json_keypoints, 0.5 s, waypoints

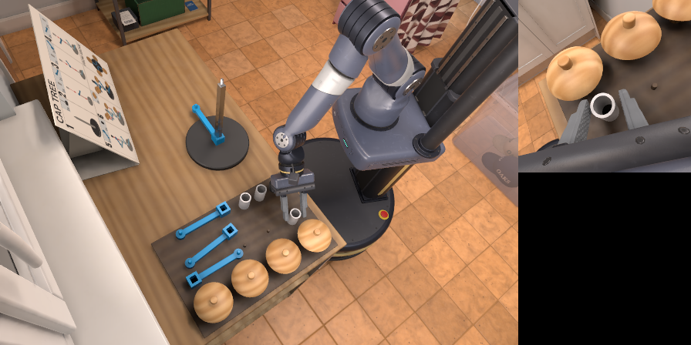R 399 295 53, -4 69 -72, 100 5 -1, 42. Base. Camera 707 644 1005, -21 -45 -87, -97 20 13
{"arm": {"points": [404.0, 211.2, 139.2, 367.8, 292.8, 53.3, 429.4, 296.2, 52.7]}, "base": [0.0, 0.0, 0.000]}

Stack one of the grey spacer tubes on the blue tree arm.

{"arm": {"points": [403.0, 211.8, 134.0, 378.8, 294.5, 48.3, 417.4, 296.2, 47.7]}, "base": [0.0, 0.1, 0.000]}
